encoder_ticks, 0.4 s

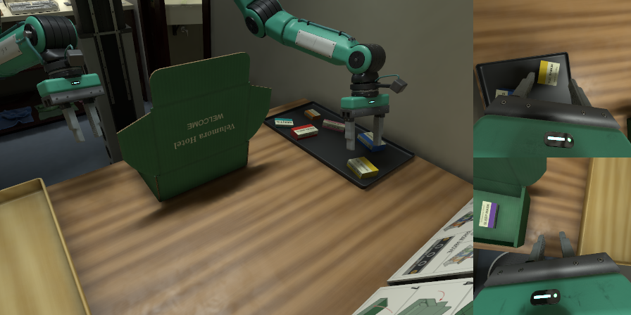R joints -7 17 -18 126 2 -87 4, 456 -209 911, 47 -1 -88, 31 -94 17, 30. L joints 36 21 -13 55 33 -66 -21, 760 379 846, 39 -13 -91, -30 -95 1, 72. Torso joints 795. Base. Camera 1086 -279 1279, -64 48 -61, 58 81 4
1966,2240,1841,3480,2074,1054,2092,30,2458,2283,1899,2675,2423,1291,1810,72,795,0,0,2048

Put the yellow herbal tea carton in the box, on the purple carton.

1966,2240,1842,3480,2074,1055,2092,30,2498,2266,1893,2585,2423,1336,1776,72,795,0,0,2048
